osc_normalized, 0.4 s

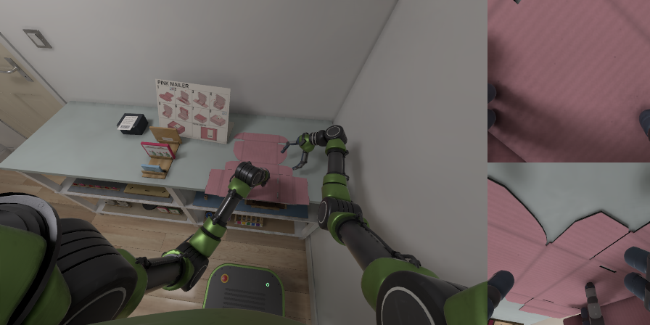R 666 -156 866, -25 49 -83, -80 -59 -11, 90, tips 0 -54 145, 12 53 147, -12 53 147. L 517 4 819, 13 12 -98, 60 -80 -2, 118, tips 0 68 146, 12 -67 147, -12 -68 146. Base. Head 7 54. Camera 106 8 1586, 58 7 -81, 12 -99 0

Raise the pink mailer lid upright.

[0.194, -0.116, 0.041, 0.150, 0.219, -0.339, -0.43, 0.000, 0.000, 0.000, 0.000, 0.000, 0.000, 0.000, 0.000, 0.000, -0.004, 0.006, 0.007, 0.009, -0.087, 0.000, -0.88, 0.000, 0.000, 0.000, 0.000, 0.000, 0.000, 0.000, 0.000, 0.000, 0.000, 0.000, 0.000, 0.000, 0.000]
